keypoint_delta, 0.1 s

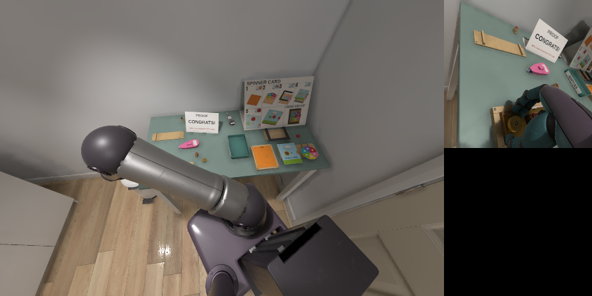R -365 748 363, 0 100 0, 55 0 84, 37, tips 15 21 124, 23 74 125, 6 73 125, -10 41 63, -22 40 56. Base. Head -32 56. Camera 789, 0 83 56, 100 0 0

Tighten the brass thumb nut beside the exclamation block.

R501500500501500504494500497t500501500i500498500m500502500r500500502l500500502 B500500500
